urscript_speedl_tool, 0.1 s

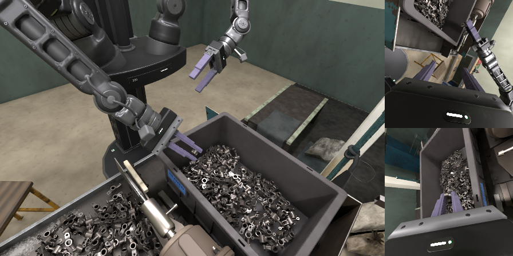R 20 426 361, 73 68 -2, -55 58 -60, 17. L 27 352 624, -59 52 -62, -27 -85 -45, 77. Camera 640, 2 68 74, 100 -3 0

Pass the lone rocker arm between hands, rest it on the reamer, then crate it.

speedl(in_tool([0.026, -0.055, 0.170, -0.38, -0.07, -0.58]), a=5) # right
rq_move(237) # right
speedl(in_tool([0.000, 0.000, 0.000, 0.00, 0.00, 0.00]), a=5) # left
rq_move(76) # left
